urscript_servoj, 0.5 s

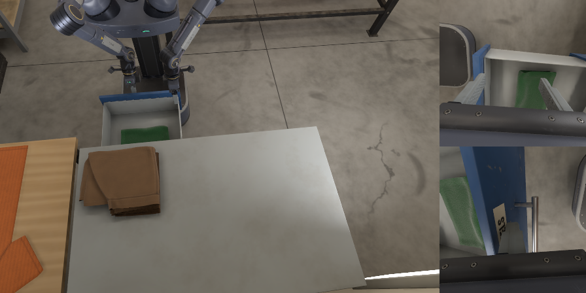R joints -6 81 11 111 -134 46 49, 408 -36 730, 39 0 -92, -92 0 -39, 0. L joints 25 61 34 97 -75 51 -34, 503 179 842, 7 0 -100, 100 3 7, 88. Torso joints 590. Base. Camera 1370 239 1998, -44 9 -89, 12 99 4
servoj([-0.1117, 1.4183, 0.1897, 1.9350, -2.3312, 0.8002, 0.8578]) # right
rq_move(255) # right
servoj([0.4314, 1.0665, 0.5960, 1.6881, -1.3117, 0.8859, -0.5985]) # left
rq_move(51) # left
set_torso([0.590])
set_base([0.000, 0.000, 0.0000])

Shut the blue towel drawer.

servoj([-0.1005, 1.4274, 0.1614, 1.7627, -2.3548, 0.7513, 0.7955]) # right
